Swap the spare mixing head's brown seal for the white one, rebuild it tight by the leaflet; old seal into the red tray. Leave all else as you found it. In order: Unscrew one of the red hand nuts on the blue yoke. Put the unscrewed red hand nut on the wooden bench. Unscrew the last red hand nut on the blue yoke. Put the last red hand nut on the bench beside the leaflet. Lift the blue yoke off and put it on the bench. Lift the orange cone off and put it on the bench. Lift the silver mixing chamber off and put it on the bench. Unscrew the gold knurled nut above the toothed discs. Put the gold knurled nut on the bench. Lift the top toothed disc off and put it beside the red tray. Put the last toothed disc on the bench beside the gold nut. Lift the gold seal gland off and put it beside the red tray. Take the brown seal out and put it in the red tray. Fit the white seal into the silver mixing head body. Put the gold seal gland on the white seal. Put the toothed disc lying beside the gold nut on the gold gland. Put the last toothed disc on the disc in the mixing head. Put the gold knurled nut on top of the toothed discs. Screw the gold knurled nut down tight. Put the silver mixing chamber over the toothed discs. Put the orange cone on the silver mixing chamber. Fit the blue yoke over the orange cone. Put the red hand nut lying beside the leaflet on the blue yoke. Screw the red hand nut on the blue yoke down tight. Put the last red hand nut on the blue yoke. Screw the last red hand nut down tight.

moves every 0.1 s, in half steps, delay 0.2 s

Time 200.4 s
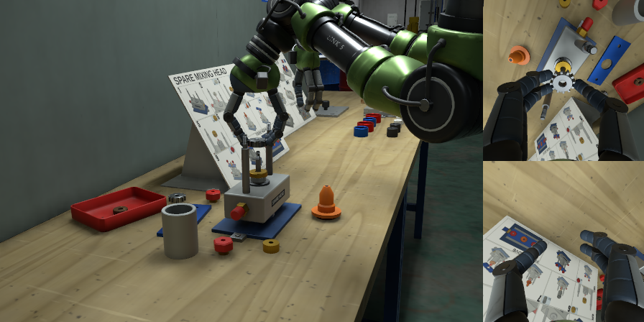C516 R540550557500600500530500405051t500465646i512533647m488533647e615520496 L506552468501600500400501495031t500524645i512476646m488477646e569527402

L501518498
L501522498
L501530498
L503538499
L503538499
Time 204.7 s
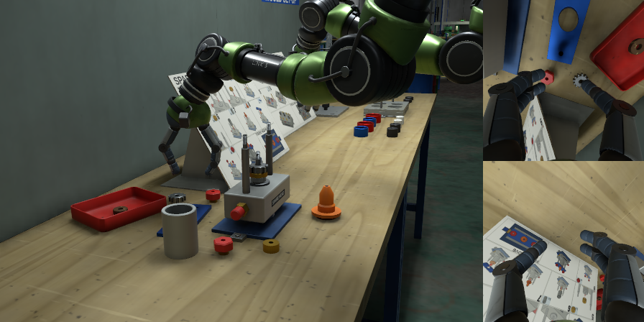C516 R540550557500600500530500405051t500465646i512533647m488533647e615520496 L471574491502600499401502511055t500537645i512464647m488464647e546517425

L473532520
L487516509
L496506503501502503500
hold
hold
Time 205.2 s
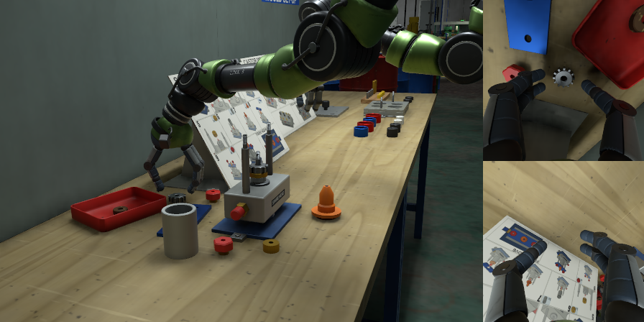C516 R540550557500600500530500405051t500465646i512533647m488533647e615520496 L462585498502600500401502515055t500537645i512464647m488464647e537510433

L503498499500500500500
hold
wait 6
L501510498t500495500i500505500m500505500
L503520499
L503526499i500505500m500505500
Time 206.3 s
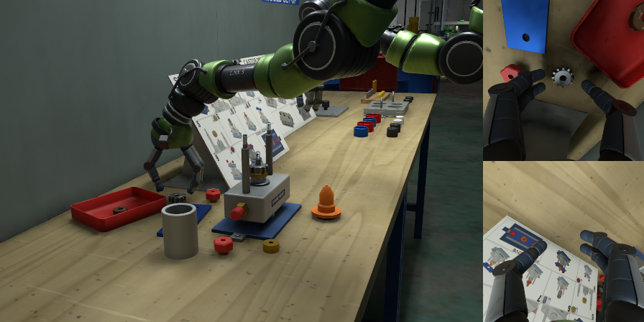C516 R540550557500600500530500405051t500465646i512533647m488533647e615520496 L462585498501600500401501516055t500537645i512464647m488464647e537510434

L504524497t500495500i500505500m500505500
L501514498t500495500i500505500m500505500
Li500505500m500505500
L501500498t500495500i500505500m500505500
Lt500495500i500505500m500505500
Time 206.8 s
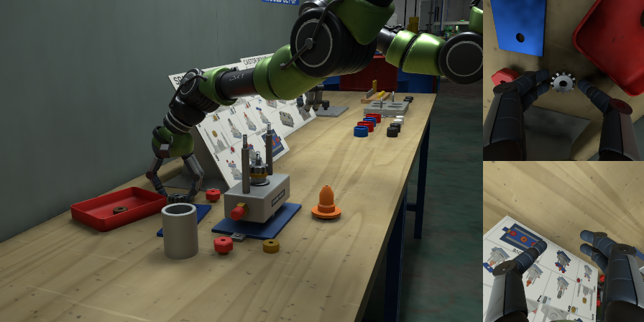C516 R540550557500600500530500405051t500465646i512533647m488533647e615520496 L462590498501600500401501516042t500530645i512471647m488471647e536508435

Li500505500m500505500
Lt500501500i500501500m500502500
Lt500497499i500503499m500503499
L504496497t500493498i500505498m500505498
L504472495t500490497i500507498m500506498
L511442492500498500500
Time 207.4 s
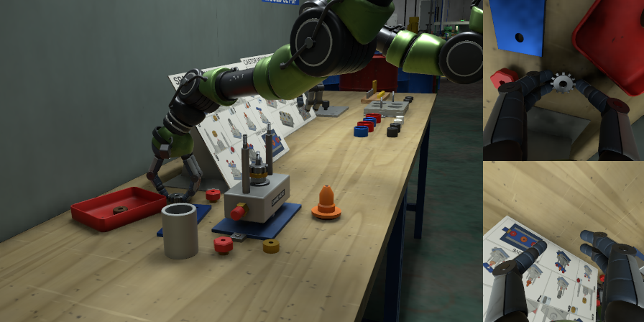C516 R540550557500600500530500405051t500465646i512533647m488533647e615520496 L462590498501600500401501516033t500527645i512476647m488476647e535508435

L530418479500496500500m500506499
L553410463500494500500t500492498
L575414449500490500500m500507498
L585418440500488500500
L591424437498488499500
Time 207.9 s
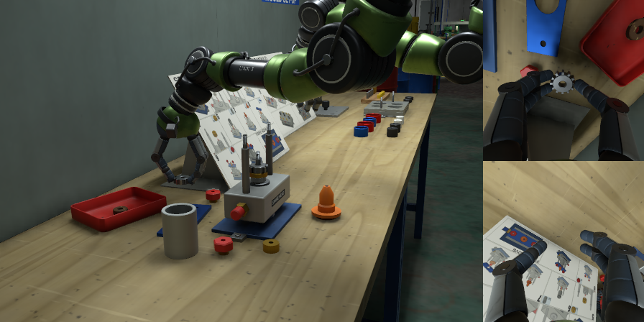C516 R540550557500600500530500405051t500465646i512533647m488533647e615520496 L467577494501600500401501513031t500525645i512476647m488476647e541514429

L592426435498488499500
L592426435499488497500
L594426436499488497500
L592426435499488497500
L591430437498488499500
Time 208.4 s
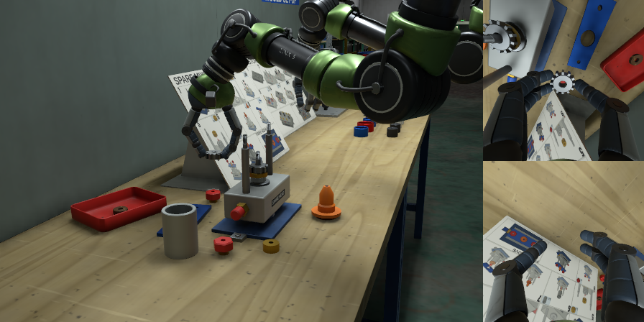C516 R540550557500600500530500405051t500465646i512533647m488533647e615520496 L487560481500600501400500504031t500525645i512476647m488477646e556523416

L582450443498488499500
L571476452498490499500
L547504467
L525520483
L508520493
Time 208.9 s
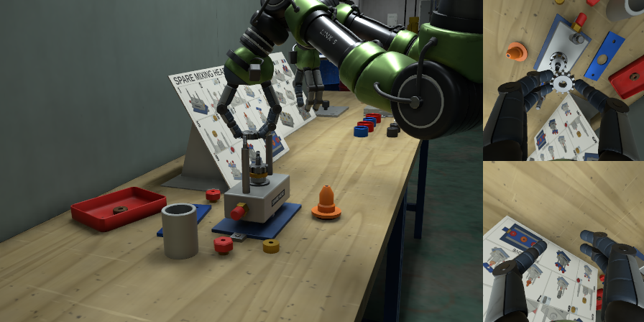C516 R540550557500600500530500405051t500465646i512533647m488533647e615520496 L504549469500600501400500496031t500525645i512476647m488477646e566526405

L503510499
hold
hold
hold
L501498498
hold
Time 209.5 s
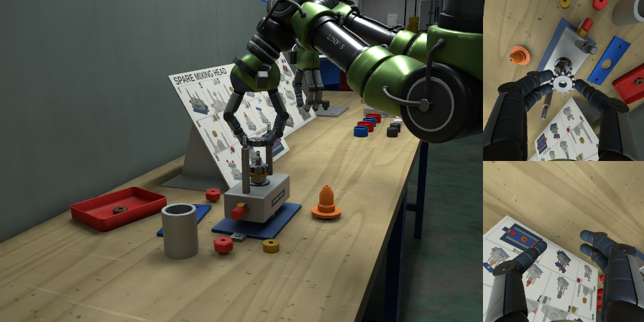C516 R540550558500600500530500405051t500465646i512533647m488533647e615520496 L506552468501600500400501495031t500525645i512476647m488477646e569527402

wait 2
L501500498501500498500
L501502498
L501508498
L503516499
L503522499
L503524499
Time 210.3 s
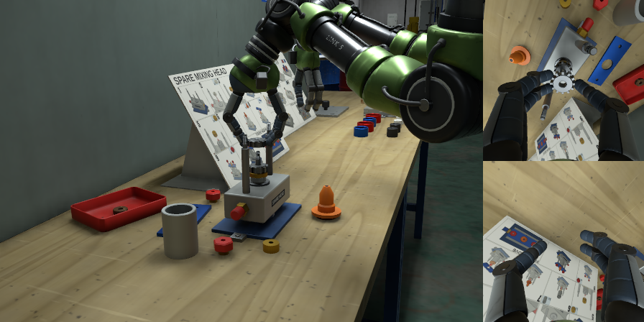C516 R540550557500600500530500405051t500465646i512533647m488533647e615520496 L506553468502600500400502495031t500525645i512476647m488477646e568527402

L501528498
L501532498
L501530498
L503522499
L503512499
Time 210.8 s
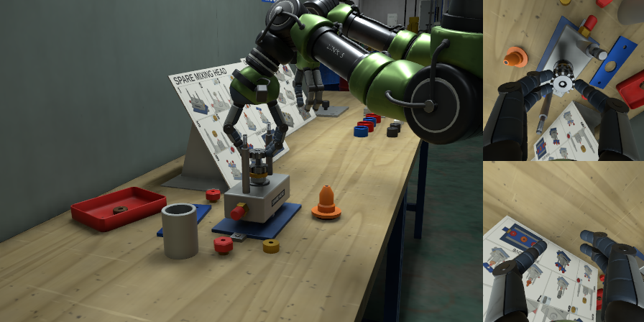C516 R540550557500600500530500405051t500465646i512533647m488533647e615520496 L506559468502600500400502495031t500525645i512476647m488477646e570527400

hold
L501500498
hold
hold
hold
Lt500494499i500505499m500505499
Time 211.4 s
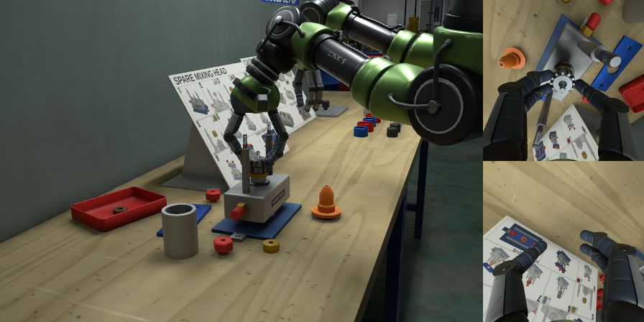C516 R540550557500600500530500405051t500465646i512533647m488533647e615520496 L506562468502600500400502495031t500525645i512476647m488477646e570527399

Lt500498500i500502500m500502500
Lt500501500i500499500m500499500
Lt500502500i500498500m500498500
Lt500503500i500497500m500497500
Lt500504500i500496500m500496500
Lt500506500i500493500m500493500
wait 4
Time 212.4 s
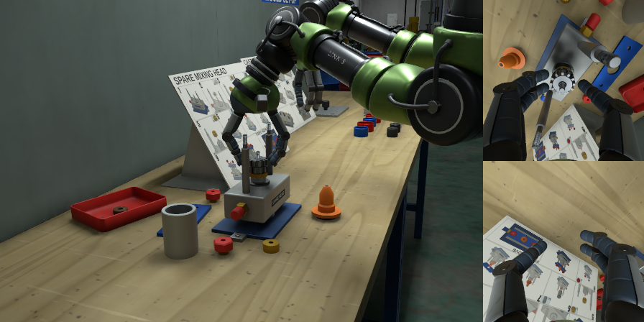C516 R540550557500600500530500405051t500465646i512533647m488533647e615520496 L506562468502600500400502495046t500532645i512469647m488469647e570527399

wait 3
L503494499
L506472496
L517448492
L542442480
L572456465
L586486443
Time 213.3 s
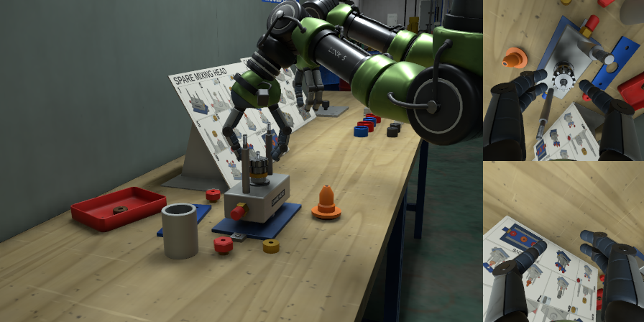C516 R540550557500600500530500405051t500465646i512533647m488533647e615520496 L507558468502600500400502496049t500533645i512467647m488468647e570527400

L579512426
L540540415
L496556410
L463568408
L449570410
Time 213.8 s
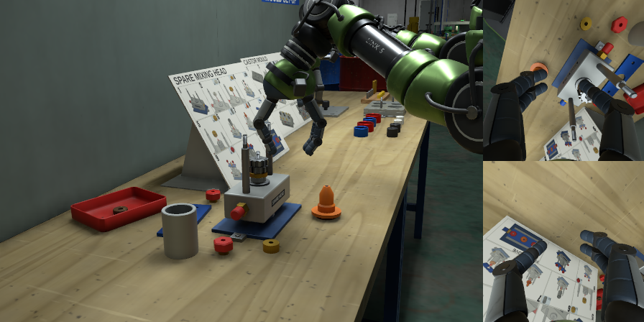C516 R541550557500600500530500405051t500465646i512533647m488533647e615520496 L521556456501600500400501496049t500533645i512467647m488468647e579527385

L450574417499500502500
L457578427
L472580447
L484578468
L493564486
